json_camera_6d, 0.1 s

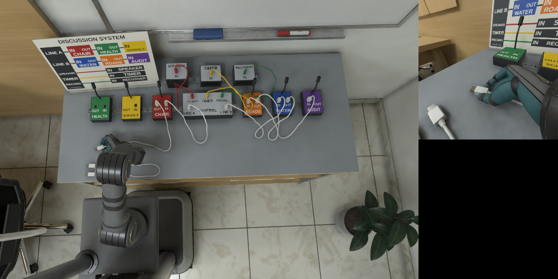R -461 32 1289, -72 37 59, -29 -93 23, 5, tips 13 27 104, 13 52 106, 6 37 57. Base. Camera 1280, 2 -23 -97
{"arm": {"position": [-0.461, 0.032, 1.289], "rotation": [-0.632, 0.006, -0.775, -0.287, -0.931, 0.227], "gripper": 0.005, "thumb": [0.013, 0.027, 0.104], "index": [0.013, 0.052, 0.106], "middle": [0.006, 0.037, 0.057]}, "base": [0.000, 0.000, 0.000]}

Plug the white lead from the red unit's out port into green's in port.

{"arm": {"position": [-0.461, 0.032, 1.289], "rotation": [-0.632, 0.006, -0.775, -0.287, -0.931, 0.226], "gripper": 0.000, "thumb": [0.013, 0.033, 0.103], "index": [0.014, 0.046, 0.104], "middle": [0.006, 0.037, 0.056]}, "base": [0.000, 0.000, 0.000]}
